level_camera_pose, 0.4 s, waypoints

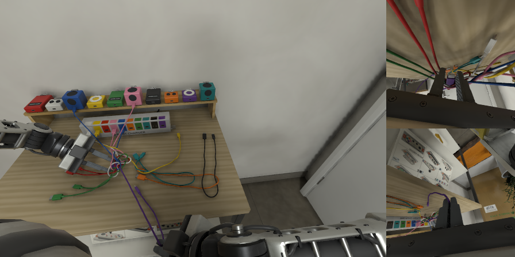R -67 428 97, -64 73 25, -36 0 -93, 2. L -273 460 330, 78 62 -2, 32 -37 87, 22. Base. Head 25 42. Camera 503, 0 67 74, 100 0 0
R483607274436573525464500407002 L432615333578562498532463587022 B500500500 E500500

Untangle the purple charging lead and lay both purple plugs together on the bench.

R484607274436573524464499407000 L433616333578562498532463587022
